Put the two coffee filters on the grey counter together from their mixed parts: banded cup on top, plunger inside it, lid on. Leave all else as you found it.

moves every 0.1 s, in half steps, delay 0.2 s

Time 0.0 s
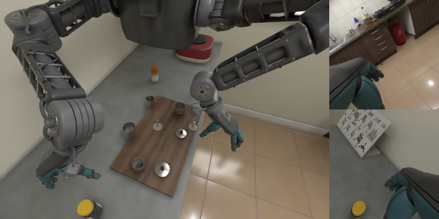C549 R437609282512599491401511487096t515488623i521606624m504606625r487607622e404549364 L545623320495599491410500543096t515512623i521394624m504394625r487393622e591517338

hold
B496500500
B486500500
B472500500
B459500500
B449500500
B441500500
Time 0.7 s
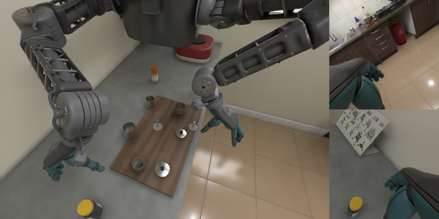C549 R439608288512599490401511487096t515488623i521606624m504606625r487607622e406549369 L547623327495599491410500543096t515512623i521394624m504394625r487393622e593517343

B437500500
B437500500
B440500500
B446500500
B456500500
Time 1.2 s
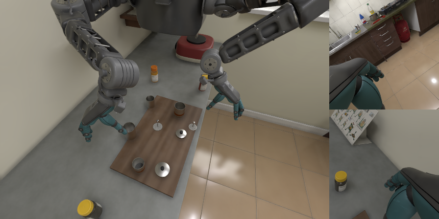C549 R450609319512599491401511487096t515488623i521606624m504606625r487607622e417549398 L558624357495599491410500543096t515512623i521394624m504394625r487393622e603517372

B468500500
B482500500
hold
hold
hold
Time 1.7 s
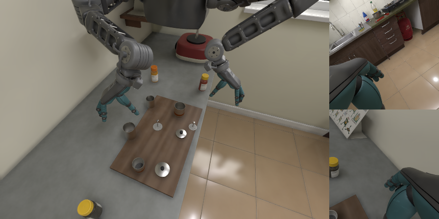C549 R456609336512599491401511487096t515488623i521606624m504606625r487607622e424549418 L564624375495599491410500543096t515512623i521394624m504394625r487393622e610517391

hold
hold
hold
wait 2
Li501500500m501500500r500516501
Li502500500r500543492
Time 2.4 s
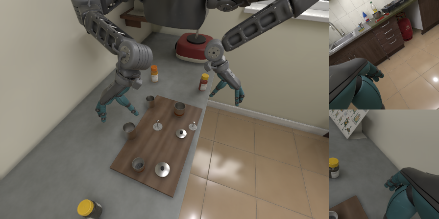C549 R456609335512599491401511487096t515488623i521606624m504606625r487607622e424549418 L564623374495599491410500543096t515512623i521394624m504394625r487393622e610517391

Li502500500m502500500r502562465
Lr503548448
hold
Lr501504480
Lr500501493
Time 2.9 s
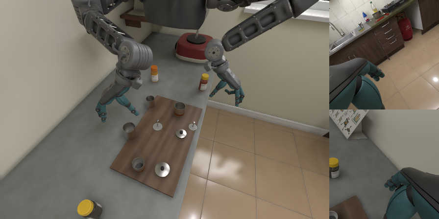C549 R456609335512599491401511487096t515488623i521606624m504606625r487607622e424549418 L564623374495599491410500543096t515512623i523394624m506394625r490459580e610517391

Lr500499495
hold
L499504504501496504500
L497508510504490509500e511504505
L498514516508486515500e516504511
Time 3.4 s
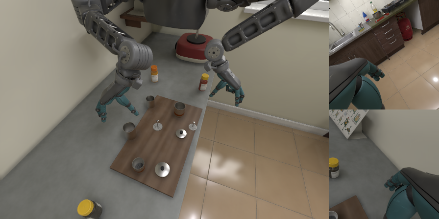C549 R456609335512599491401511487096t515488623i521606624m504606625r487607622e424549418 L564624374495599491410499543096t515512623i523394624m506394625r490460566e610517391

L494518521510480522500e522506517
L488520528511474526500e530512519
L480520532513470533500e533516524
L472522534516464538500e538518526
L463520535516458544500e541524530
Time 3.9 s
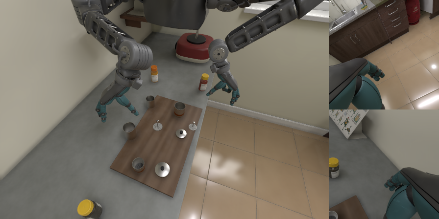C549 R456609335512599491401511487096t515488623i521606624m504606625r487607622e424550418 L561628379478598497406480526096t515512623i523394624m506394625r490459566e615519394

L452516536519450549500e546530536
L440508535522446554500e549536541
L430500528523440559500e548542543
L420488519524434563500e544548544
L413474506527430566500e541554545
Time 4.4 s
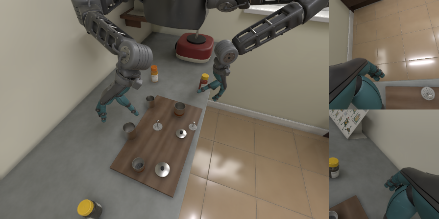C549 R456609335512599491401511487096t515488623i521606624m504606625r487607622e424550418 L547631388440579494423440479096t515512623i523394624m506394625r490459566e626525403

L409460493532426571500e540564549
L410448479533422574500e537572552
L419438462536418577500e531580551
L431430449540418578500e523582552
L448424435544418579500e515590550
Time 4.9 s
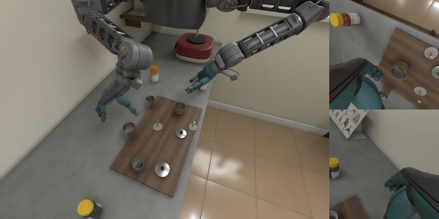C549 R456609335512599490401511487096t515488623i521606624m504606625r487607622e424549418 L524619386417538458501427431096t515512623i523394624m506394625r490459566e637540414

L463426427548418580500
L481434422552418581500
L498446420556420580500
L513462425559424579500
L521482433559428577500e470600533
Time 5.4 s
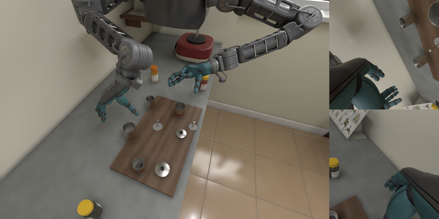C549 R456609335512599491401511487096t515488623i521606624m504606625r487607622e424549418 L515600366450516415585493448096t515512623i523394624m506394625r490459566e640563426

L522502446562432574500e461596526
L518520459563436570500e454594522
L512536474564442566500e447588518
L503548490566448560500e444580513
L492554506566452554500e439574510
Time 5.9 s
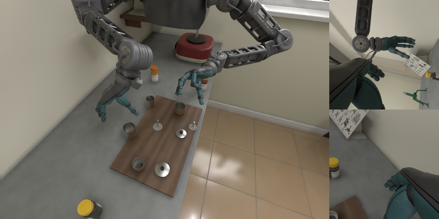C549 R456609335512599491401511487096t515488623i521606624m504606625r487607622e424549418 L522601351486548413575562522096t515512623i523394624m506394625r490459566e632587434

L479556521563458547500e436566505
L468554532561464542500e435558502
L459550542556470537500e436552498
L455542549554476530500e438544497
L454534553551480525500e441538496
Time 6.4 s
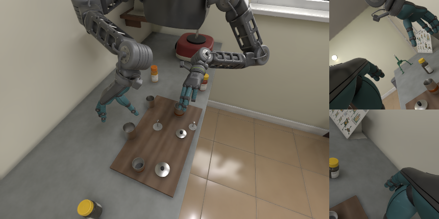C549 R456609335512599491401511487096t515488623i521606624m504606625r487607622e424549418 L517616356484584448526554580096t515512623i523394624m506394625r490459566e616606436

L453526555546484521500e443532496
L455520554541488516500e447526495
L459514551536492512500e454520495
L465510544529494508500e460516495
L473506538523494507500e468514497
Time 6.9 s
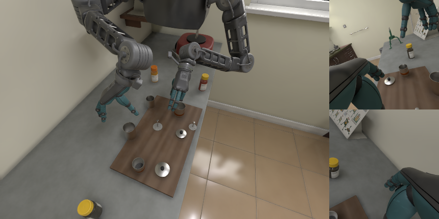C549 R456609335512599491401511487096t515488623i521606624m504606625r487607622e424549418 L504625372471594484504518598096t515512623i523394624m506394625r490459566e601616435

L479502531519496505500e474510497
L483500522513498504500e482506497
L491500510
L497502503502500499500
hold
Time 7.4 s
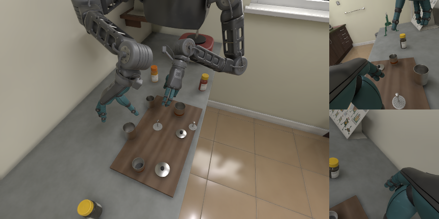C549 R456609335512599491401511487096t515488623i521606624m504606625r487607622e424549418 L498626381466594499499501600096t515512623i523394624m506394625r490459566e593619435

hold
hold
R493476496498500499500 L489508516500504500500t500489501i500515501m500512500
R486450492494502500500 L476518533500510500500
R479426486489504501500 L462530547500516500500t500487501i501513500m500512500
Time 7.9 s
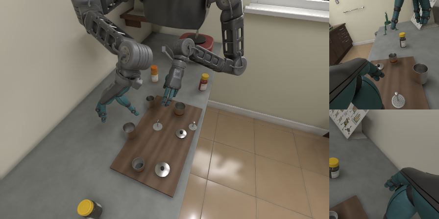C549 R456608335512599490401511487096t515488623i521606624m504606625r487607622e424549418 L497626381467594500500500600096t515512623i523395624m506394625r490459566e592619434

R476412483485504500500 L455538556500520500500t500489500i501504500m500510500
R472400482482504499500e474452511 L452544559500524500500t500494500i500504500m500505500
R471398484481506501500e478450512 L452548559500524500500t500495500m500505500
R472398482479506500500e483456510 L459548551500520500500t500494500i500504500
R474400482479506500500e484460512 L466544540500514500500t500499500i500501500m500501500
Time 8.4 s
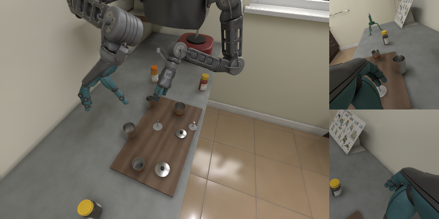C549 R450586331511597478401509489096t515488623i521606624m504606625r487607622e419541420 L487635395468595505517500599068t515495624i524412625m506411625r490459566e591621438

R472400482482506499500e488460513 L474538526500508500500t500493500i500504500m500503500r500500499
R474402482482504499500e493458510 L482530513500504500500t500502500i500499500m500501500r500501500
R478412483484504499500 L490518505t500502500
R481426486487504501500 Lm500499500r500500501
R484444489491502502500
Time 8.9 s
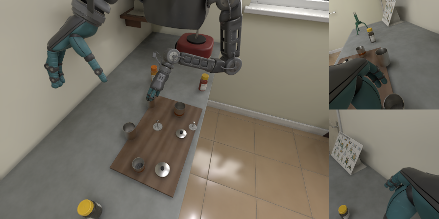C549 R443560325510591461401508492096t515488623i521606624m504606625r487607622e416529422 L479646403469595508526500597061t515490625i524415625m506414625r490460566e589622441

R488458492
R493478496498500499500
hold
R500500500
hold
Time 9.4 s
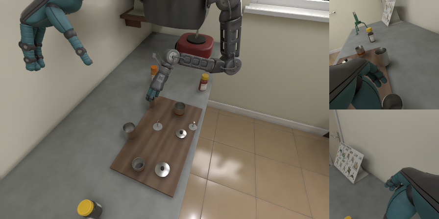C549 R439548323509589456400507493096t515488623i521606624m504606625r487607622e416524423 L479646403469595508526500597064t515493624i524414625m506414625r490460566e588622441

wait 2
L502518501
L502536501
L497548503501500498500
L491548504
L488540505e496500501
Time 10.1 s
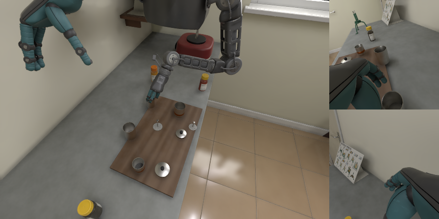C549 R439548323509589456400507493096t515488623i521606624m504606625r487607622e416524424 L479650403469595508526500597064t515493624i524414625m506414625r490460566e589622442

L493528504
L496514501
hold
L500500500
hold
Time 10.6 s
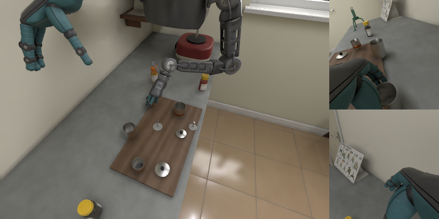C549 R439548323509589456400507493096t515488623i521606624m504606625r487607622e416524423 L478659404470595508526500597064t515493624i524414625m506414625r490460566e588622443

hold
hold
Lt500488500i500512500m500512500
hold
Lt500489500i500511500m500512500
Lt500499500i500501500m500502500
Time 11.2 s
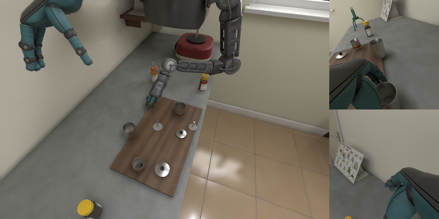C549 R439548323509589456400507493096t515488623i521606624m504606625r487607622e416524424 L477659404470595508526500597060t515491625i524416626m506416626r490460566e588622443

Lt500493499i499502499m500502499r500500498
Lt501486498i499505499m500505498r500500497
L501490498t501485497i499507499m500506498r500500497
L502474494500498500500t501484497i500509499m500509498r500500497
L508470479500492500500r500500497
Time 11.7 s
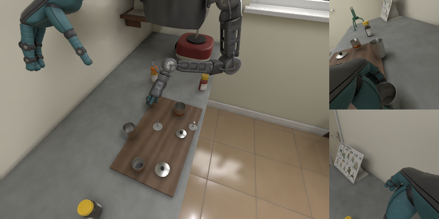C549 R439548323509589456400507493096t515488623i521606624m504606625r487607622e416524424 L478659404470595508526500597044t515483624i523424625m506424625r490460565e588622443

L517484463500486500500i499509499r500500497
L521502456500488500500r500500497
L520516460500492500500
L514516473r500499497
hold
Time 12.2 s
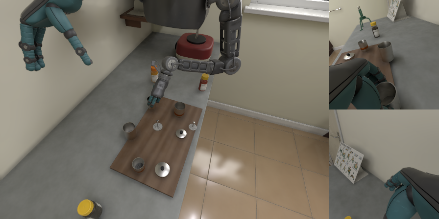C549 R439548323509589456400507493096t515488623i521606624m504606625r487607622e416524424 L480655397469595506519500598042t515482624i524425626m506425625r490460560e588622442

hold
Lr500499499
hold
L500502500
L500508500498500499500r500499499
L499512502
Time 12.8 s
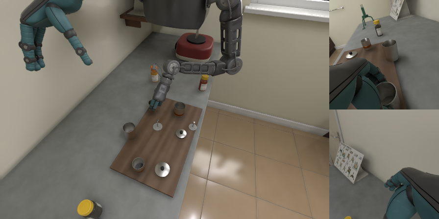C549 R439548323509589456400507493096t515488623i521606624m504606625r487607622e416524424 L482657394469595506517500599042t515482624i524425626m506425625r490458557e589621441

L498512501
L498508501
hold
hold
Lt501490499i500506499m500506499
